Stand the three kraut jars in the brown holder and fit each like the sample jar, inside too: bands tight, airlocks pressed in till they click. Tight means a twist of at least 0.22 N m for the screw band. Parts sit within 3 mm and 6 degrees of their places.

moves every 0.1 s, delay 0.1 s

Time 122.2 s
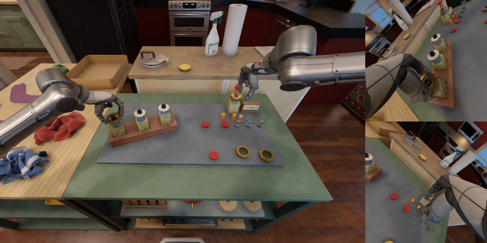C546 R559587371500600500481500598022t514524634i517577635m507547580r489543571e633520290 L426613365499600500424499435050t513482634i526415635m507416635r489453560e361584279 E500546

L500500498499555499500t500481497
L501500498499553499500t500481497
L501500498499547499500t500481497
L501500498499538500500t500486498i499508499m500507499
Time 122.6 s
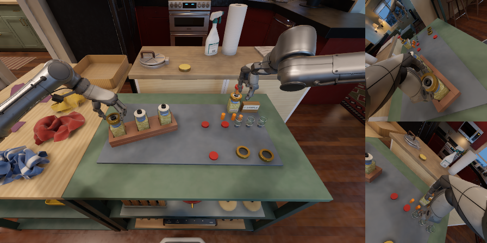C546 R559587371500600500481500598022t514524634i517577635m507547580r489543571e633520290 L426613364500600501400500506050t513483634i526415635m507416635r489453560e368581293 E500546

L501499498499523500500t500495500i500503500m500502500
Lt500501500i500499500m500499500
hold
Li500499500m500499500
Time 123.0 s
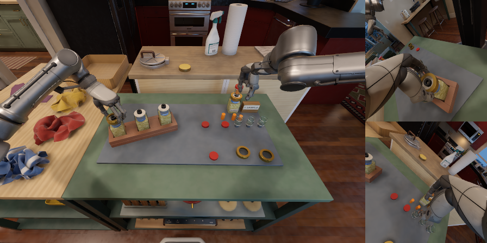C546 R559587371500600500481500598022t514524634i517577635m507547580r489543571e633520290 L426613364501600500406501533053t513484634i526415635m506416635r489453560e372580297 E500546

Lt500499500i500499500m500499500
L500499499t500502500i500497500m500497500
Lt499506500i500493500m500493500r500501503
Lt499508500r500503507
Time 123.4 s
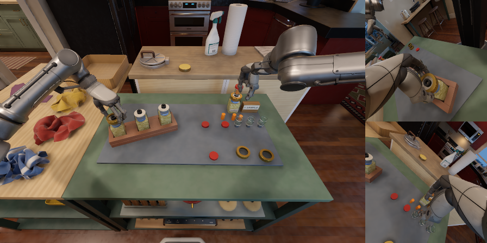C546 R559587371500600500481500598022t514524634i517577635m507547580r489543571e633520290 L426613364501600500406501533060t512487634i526411635m506411635r489453561e372580297 E500546

Lt499505500i499496500r500503507
L500499499500496500500t500501500i499499500r500502506
L501498499500485500500r500501504
L501498498500472501500r500500503
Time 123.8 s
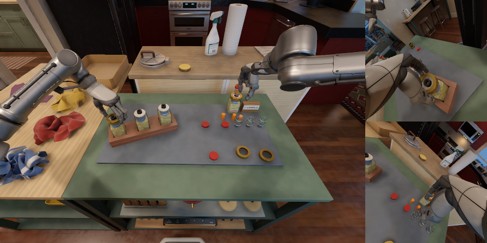C546 R559587371500600500481500598022t514524634i517577635m507547580r489543571e633520290 L426613364501600499403501524068t512492634i525407635m506408635r489457569e370580295 E500546

L500497498501460501500
L500498498501452500500r500500501
L500498498501450499500
L500499499501450499500e487510472
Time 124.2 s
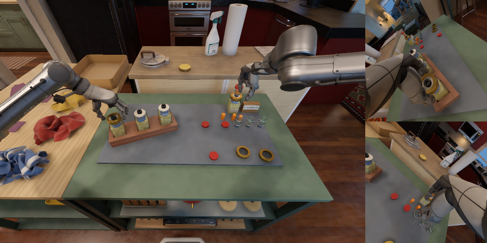C546 R559587371500600500481500598022t514524634i517577635m507547580r489543571e634520290 L426613364499600499408499461068t512491634i525407635m506408635r489457571e362581283 E500546

L501499500501450500500
L501499500502449500500
L501499499502449500500e508522497
L501499499501450500500
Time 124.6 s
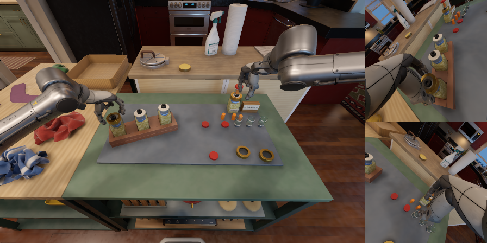C546 R559587371500600500481500598022t514524634i517577635m507547580r489543571e633520290 L426613364500600499457499410068t512491634i525407635m506408635r489457571e361587277 E500546

L500499499501450500500
L500498500501452501500
L501498499501458501500
L501499499500467502500t500498500i500503500m500502500
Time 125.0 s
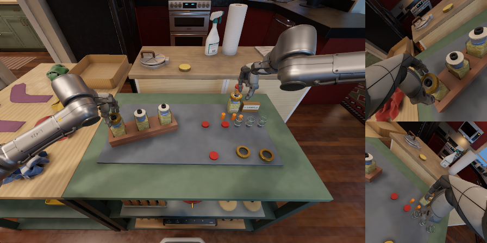C546 R559587371500600500481500598022t514524634i517577635m507547580r489543571e633520290 L426613364501600500517500401068t512491634i525407635m506408635r489457571e367594282 E500546

L501500499500482502500t501495500i500506500m500506500
Lt501492500i500509500m500509500
Lt502490500i500510500m500511500
Lt502489500i500511500m500511500
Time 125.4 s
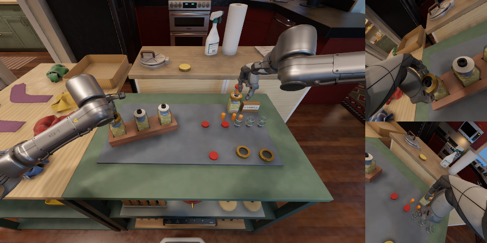C546 R559587371500600500481500598022t514524634i517577635m507547580r489543571e633520290 L426613364500600500538500408053t513485634i526415635m506416636r489457571e373598288 E500546

L499499499500500500500t500499500i500501500m501500500
L500500499500504500500t500492499i499503499m500503498r500500499
L500500498500516500500t501484498i499506499m500506498r500500497
L500500498500529500500t501481497i499509499m500508498
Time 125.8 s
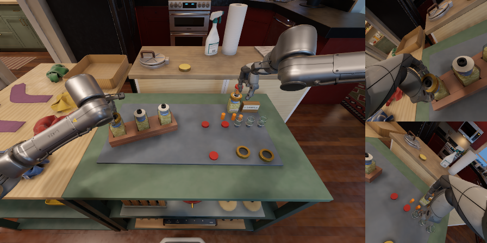C546 R559587371500600500481500598022t514524634i517577635m507547580r489543571e633520290 L426613364500600500529500404052t513484634i525416635m506416635r489457570e371597286 E500546

L500500498500540500500t501482497r500500497
L500500499500547499500t501481497i499512499m500511498r500500497
L500499499500550499500t501482497r500500497
L501500498500551499500t501481497r500500497
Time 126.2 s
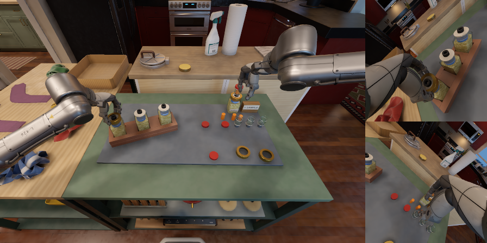C546 R559587371500600500481500598022t514524634i517577635m507547580r489543571e634520290 L426613365499600500467499406050t513483634i526416636m506416635r489457566e362588278 E500546

L501500498500551499500t501481497i499511498r500499497e492478501
L500500498500550498500t501481497r500499497
L501500499499550499500t501481497r500499497
L501500498499550499500t501481497r500499498e515495530
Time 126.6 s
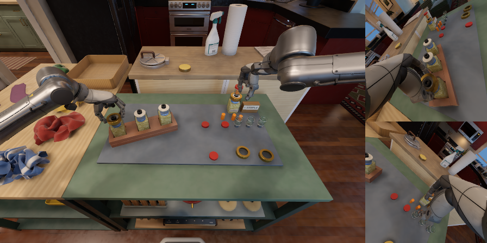C546 R559587371500600500481500598022t514524634i517577635m507547580r489543571e633520290 L426613364500600501417500444050t513483634i526416635m506417635r489456563e359582278 E500546

L501500498499551499500t501481497
L501499498500549499500t501480497r500498499
L501499498500542500500t501480497
L501499498499532501500t501487498i499506499m500506498r500499500
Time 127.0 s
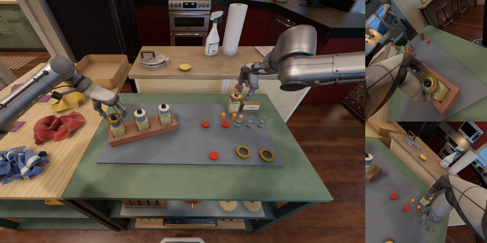C546 R559587371500600500481500598022t514524634i517577635m507547580r489543571e633520290 L427613364501600501401501512050t513484634i526417635m506417635r489454561e366579290 E500546

L501499498499518501500t500497500i500501500m500501500r500501500
L500498499t500501500i500499500m500499500r500501501
L500498498
Li500499500m500499500
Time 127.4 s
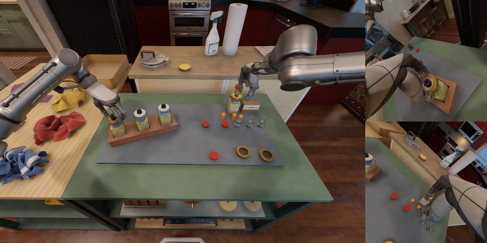C546 R559587371500600500481500598022t514524634i517577635m507547580r489543571e634520290 L427613364501600500406501534054t512487634i526416635m506416636r489454561e371578297 E500546

L500499499t500499500i500498500m500499500
Lt500502500i500496500m500496500
Lt499506500i500493500m500492500r500502503
Lt499506500i500494500r500501506
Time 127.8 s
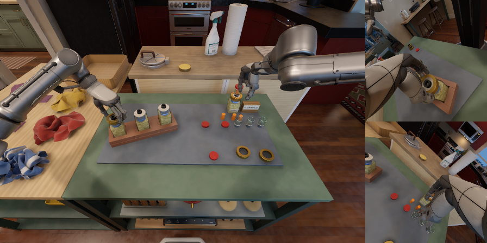C546 R559587371500600500481500598022t514524634i517577635m507547580r489543571e633520290 L427613364500600500406500533061t512489634i526412635m506412636r489455562e371578297 E500546

Lt500503500i500496500r500501506
L500499499500495500500r500501506
L500499499500483500500t500499500r500501504
L500499499500470500500t500499500
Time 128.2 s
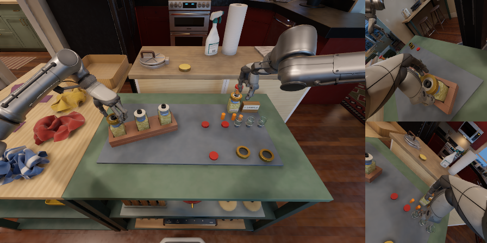C546 R559587371500600500481500598022t514524634i517577635m507547580r489543571e633520290 L427613364500600499403500523068t512492634i526408635m506408636r489457570e369578295 E500546

L499499499501458500500r500500501
L499499499501452500500r500500501
L500499499501450500500
L501499500501450499500
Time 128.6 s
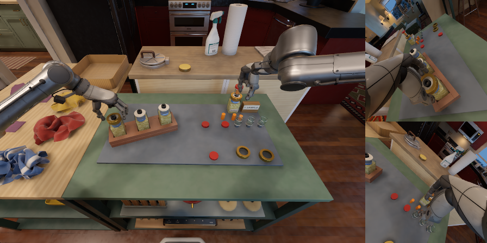C546 R559587371500600500481500598022t514524634i517577635m507547580r489543571e634520290 L426613364499600499409499460067t512491634i526408635m506408636r489457571e361579283 E500546

L501499499501450499500
L500499499501450500500e500518488
L501500499502449500500
L501500499502449500500
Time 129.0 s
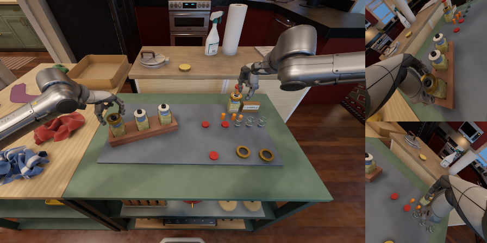C546 R559587371500600500481500598022t514524634i517577635m507547580r489543571e633520290 L426613364500600499459499409067t512491634i526408635m506408636r489457571e360585277 E500546

L501499499501450501500
L500499500500452501500
L501499500501458501500
L501499499501469501500t500498500i500503500m501503500
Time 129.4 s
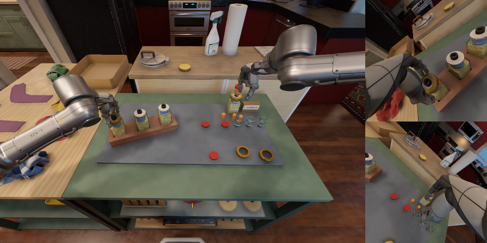C546 R559587371500600500481500598022t514524634i517577635m507547580r489543571e633520290 L426613365501600500525500403067t512491634i526408635m506408636r489457571e369594284 E500546

L501499498500484501500t501495500i500507500m501506500
L500500499t501491500i500510500m500509500
L499500499t502490500i500511500m500511500
L499499499500500501500t502490500i500503500m500511500
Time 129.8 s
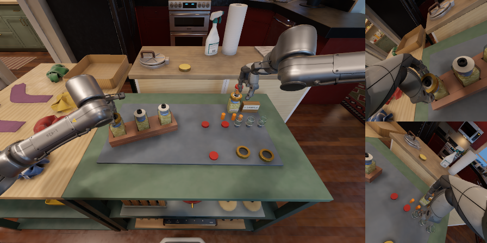C546 R559587371500600500481500598022t514524634i517577635m507547580r489543571e633520290 L426613365501600500538500408053t513485634i526416636m507416636r489457571e372596287 E500546

Lt500498500i499501500m500501500
L500500499500505500500t500490499i499504499m500503498r500500498
L501500499500517500500t501483497i499508499m499507497r500500497
L500499498500530500500t501482497i499510499m500509497r500500497
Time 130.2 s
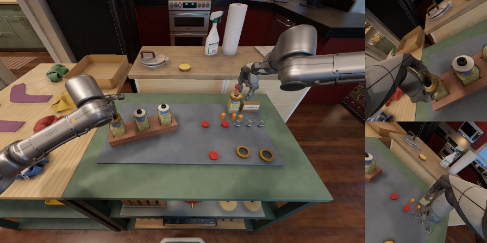C546 R559587371500600500481500598022t514524634i517577635m507547580r489543571e633520290 L426613365500600500529500404051t513484634i526416635m507416635r489457570e370595286 E500546

L500500498500541500500t501480497i499512499m500511498r500500497
L500499499500548499500t501481497r500500497
L501499498500551499500t501481497r500500497
L501500498500551499500t501481497r500500497
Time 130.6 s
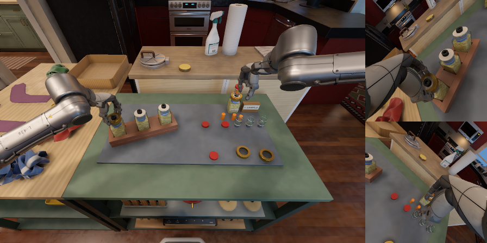C546 R559587371500600500481500598022t514524634i517577635m507547580r489543571e634520290 L426613365499600500473499404050t513483634i526417636m507417636r489457566e362588279 E500546

L500500498500550499500t501481497i499511498m500510497r500499497
L500500498500550498500t501481496r500499497e501484512
L501500498499550499500t501480496
L501500498499551499500t501480497r500499498
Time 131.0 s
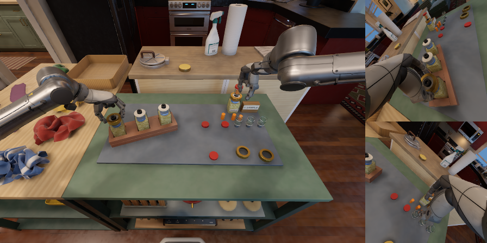C546 R559587371500600500481500598022t514524634i517577635m507547580r489543571e633520290 L426614364499600501412500453050t513484634i526417635m507417635r489456562e359578281 E500546

L501499498499551499500t501480497
L501499498499548500500t501480497r500499499
L501499498500541500500t501480497m500509498r500498499
L500499498500531500500t500488499i499506499m500506499r500499500
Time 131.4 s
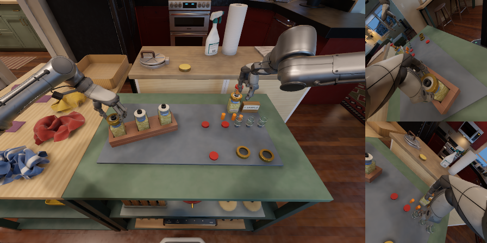C546 R559587371500600500481500598022t514524634i517577635m507547580r489543571e633520290 L427614364501600500402500520050t513484634i526417635m507417635r489454561e368577294 E500546

L500498498499516500500t500498500i500501500m500501500r500501500
Lt500501500i500499500m500499500
L500498499500500501500
Li500499500m500499500
